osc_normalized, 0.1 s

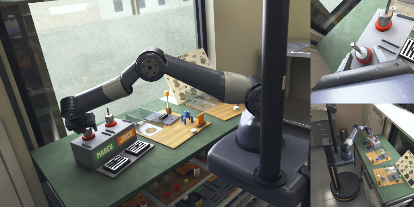R 646 386 149, 57 -35 -74, -52 -85 0, 65. Base. Camera -348 718 620, 75 -55 -37, -62 -77 -13

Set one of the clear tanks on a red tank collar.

[-0.001, -0.006, 0.141, -0.001, 0.001, -0.014, -0.19, 0.000, 0.000, 0.000]
